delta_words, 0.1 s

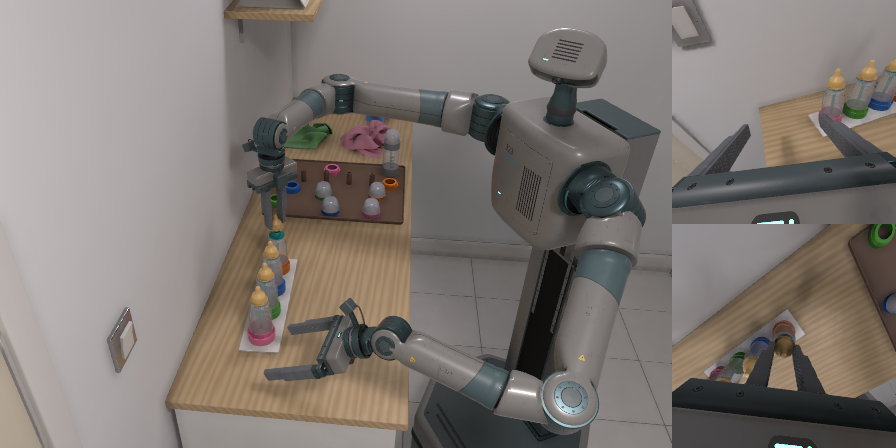R -157 935 1374, 0 100 0, 75 0 66, 33. L -107 982 939, -86 43 27, 29 0 96, 128. Base. Camera 1111, 0 57 82, 100 -1 0

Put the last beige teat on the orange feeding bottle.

R right 1 down 13 close 2 L right 0 B500500500
